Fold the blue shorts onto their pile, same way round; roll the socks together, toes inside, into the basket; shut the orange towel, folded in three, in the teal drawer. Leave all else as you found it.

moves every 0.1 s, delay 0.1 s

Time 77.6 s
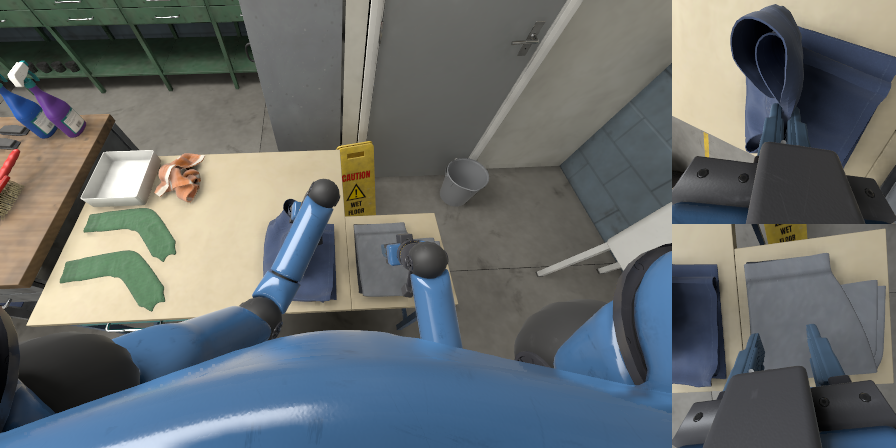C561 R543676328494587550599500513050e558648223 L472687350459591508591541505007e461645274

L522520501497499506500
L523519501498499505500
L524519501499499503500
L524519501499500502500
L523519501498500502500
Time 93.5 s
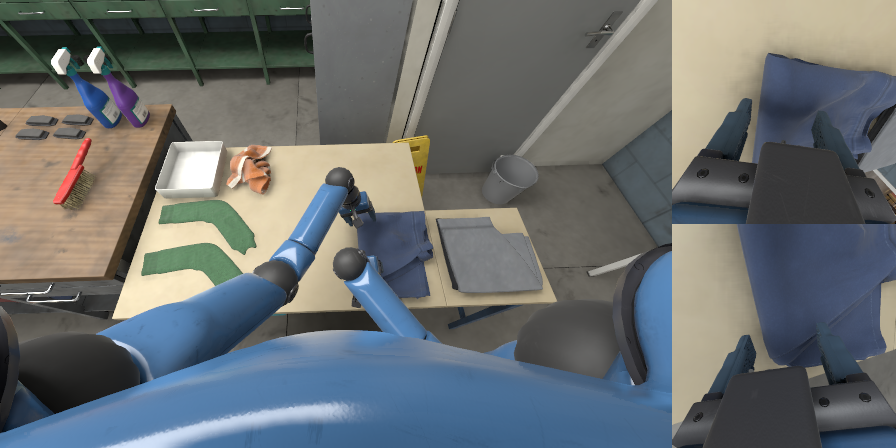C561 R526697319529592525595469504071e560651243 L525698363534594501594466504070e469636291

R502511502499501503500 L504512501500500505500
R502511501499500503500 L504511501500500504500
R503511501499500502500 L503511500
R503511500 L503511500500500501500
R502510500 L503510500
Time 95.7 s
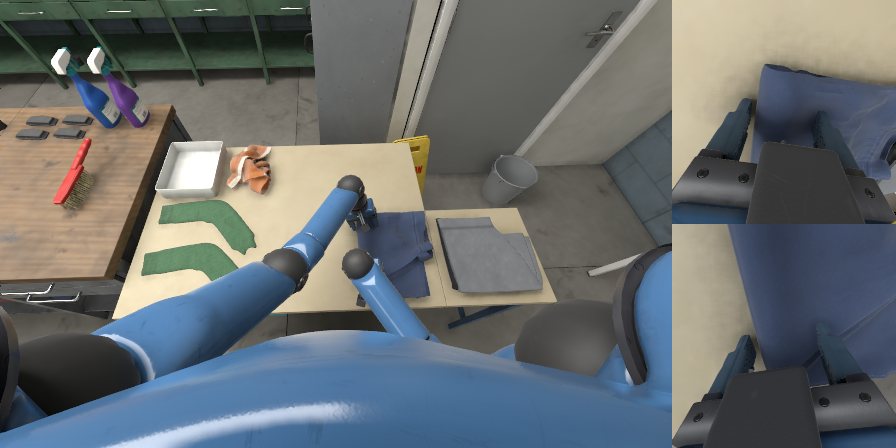C561 R529707320524594522596474504071e560651241 L528708364527596501596473504070e475631295

R501501500 L501501500
L501501500
L500502500
R500501500
hold
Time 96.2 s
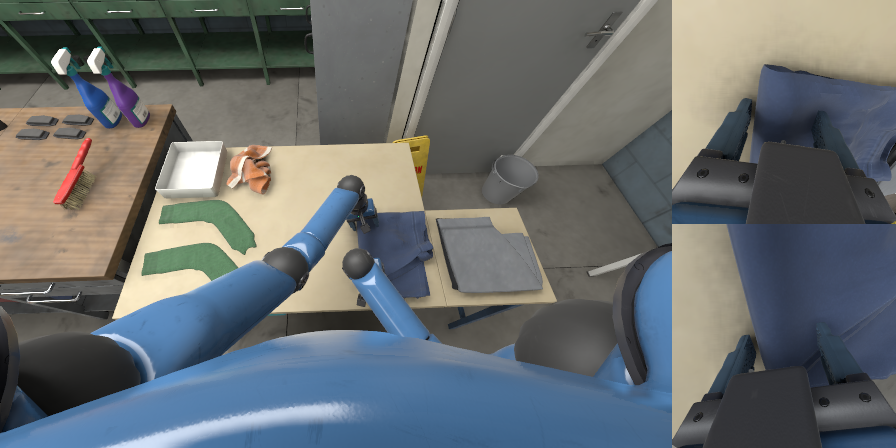C561 R529707321524594522596474504071e560651242 L528708364527596501596473504070e475630296

R501501501500500500494 L501503500500500499494
hold
R502501501500500499487 L502502500500500498487
R502501501500500498500
R502500501500500498490 L502501500500500499490
R502500500500500499490 L502502500500500498490
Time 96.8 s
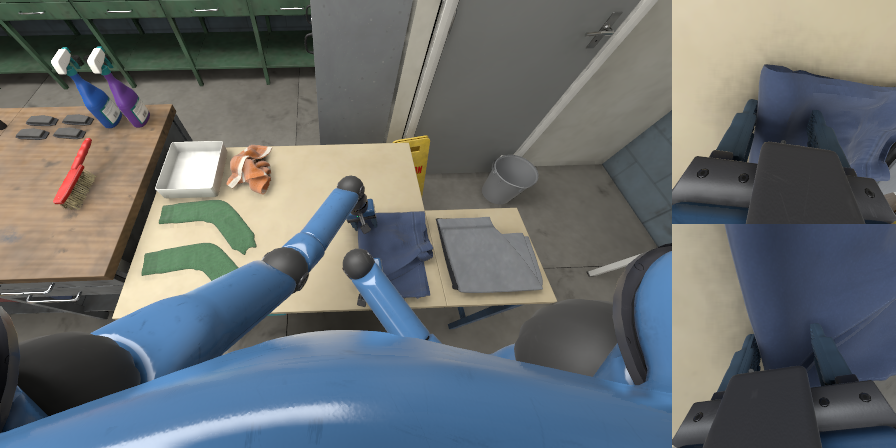C561 R529708320526594522596473504058e560651242 L529708364528596501596472504058e475630296

R501501500500500499493 L502501500500500498494
R501501500 L502501500
R502501501500500499490 L503502500501500499490
L503502500501500498490
R503502501500500498490 L502502500500500498490
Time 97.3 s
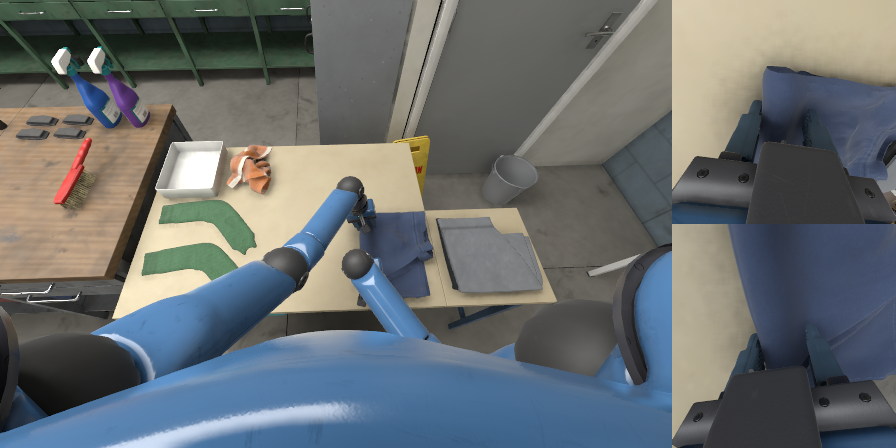C561 R530708321527594522596471504046e560651242 L530709364530595502595470504041e475631296

R503501500500500498490 L502501500500500498490
R502501500500500499490 L503502500500501498490
R502501501500500499490 L503502501500500498490
R503501501500500499490 L504502501
R503502501500500499493 L503500501500500499490
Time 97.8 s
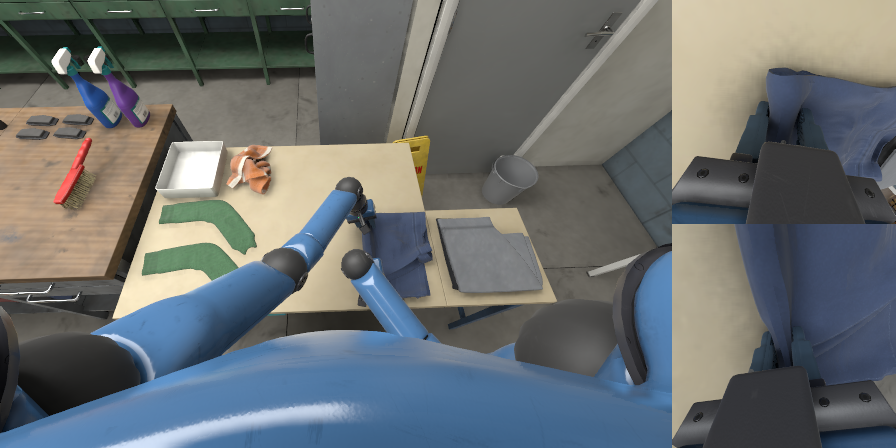C561 R531708321530593522595469504020e560651243 L531709364533594502594467504029e475631296

R502502500500500499491 L502501500500500499490
R502501500500500499500 L502501501500500499490
R502502500500500499494 L502502501500500498500
R502502500500500499494 L503502500500500498490
R502502500500500499494 L502502500500500499490
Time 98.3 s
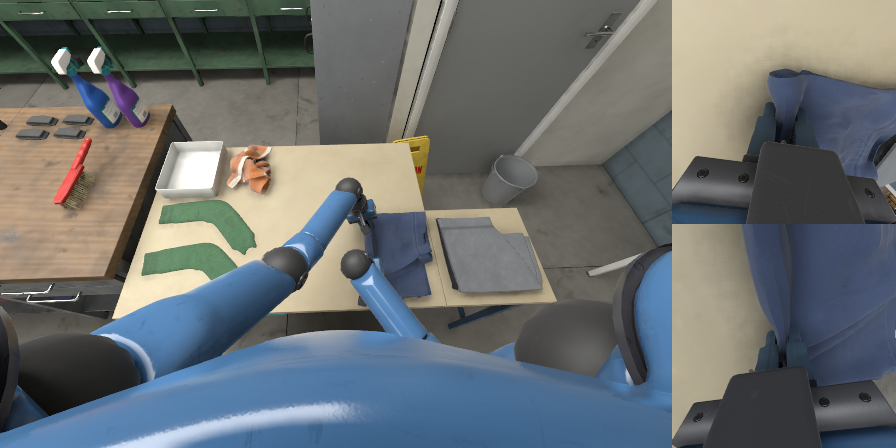C561 R532708321531592522594467504011e560651243 L532709364535594502593465504021e475630296

L501503500500500500490
L501503500500500500490
L499504500500500501491
R501502500 L499504500500500501491
L499503500500500501491
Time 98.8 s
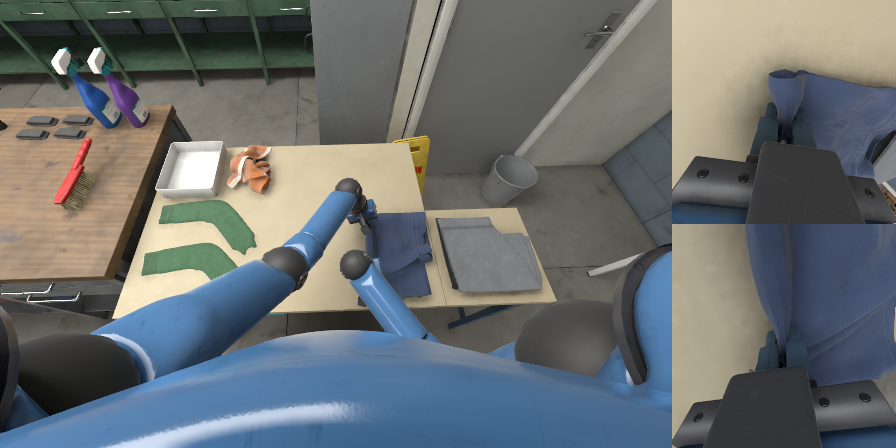C561 R532708321532592523594466504011e560651243 L532709364537593502593463504017e474630297

hold
L498504500500500501492
L498504500500500501492
L498504500500500502492
hold
hold
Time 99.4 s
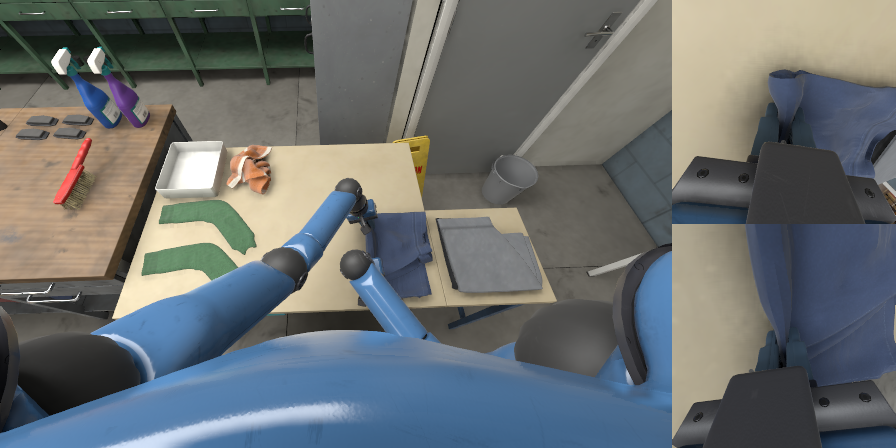C561 R532708321532592523594466504011e560651243 L532709364537593502593463503016e474631296

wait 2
R502498500499500500500 L498500500
R503493500 L498495500499499501500
R505488500499499500500 L499488501499498501500
R506483501 L500481502
R507478501500498500500 L500476501500498501500
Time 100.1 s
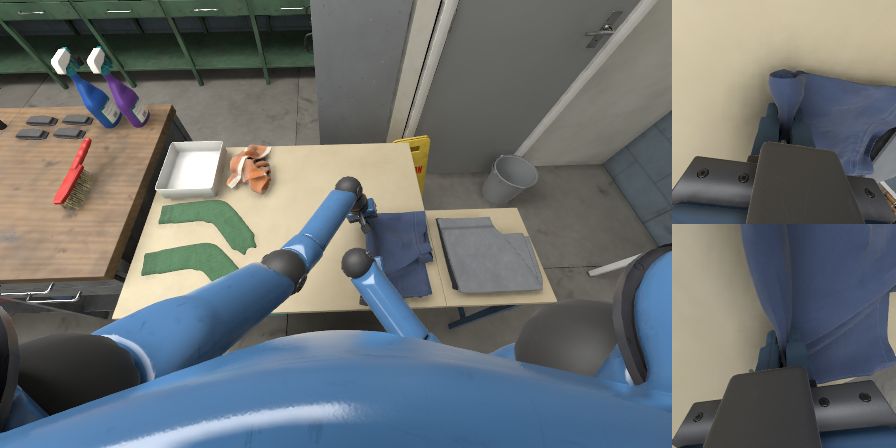C561 R533706321532592522594466505011e560651242 L532707364536593502593464505015e474632295

R508474502500496500500 L500473501500496501500
R509473503500494500500 L498472502500494501500
R509473504499492501500 L497472503499491501500
R509474505499490501500 L495474503499490500500
R510475506500490501500 L494475503500490500500
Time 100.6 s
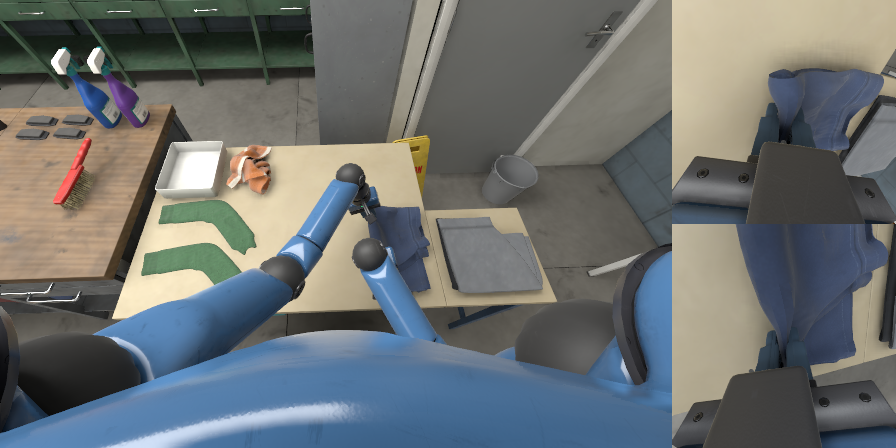C561 R538691322529593524594468514010e560651240 L531692365534594505593466515015e473634292

R509478506500490501500 L493478503500490501500
R507480507501490500500 L493480502500490500500
R507483507501490499500 L493482502501489499500
R506485508501489498500 L492484502501489499500
R506486508501489497500 L491486501501490498500
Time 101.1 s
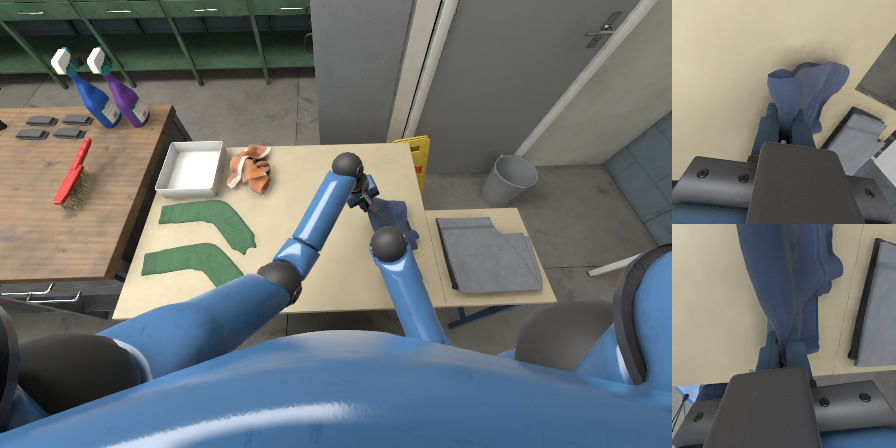C561 R542680326522593530589468532010e559651239 L528680366532594512588465532015e471636290

R506487509502489497500 L491486501501490498500
R506488509502489498500 L491487501501489498500
R505488509502490498500 L491488501501489499500
R504489509502490497500 L490489501501489499500
R504489510501489497500 L490489501501489498500
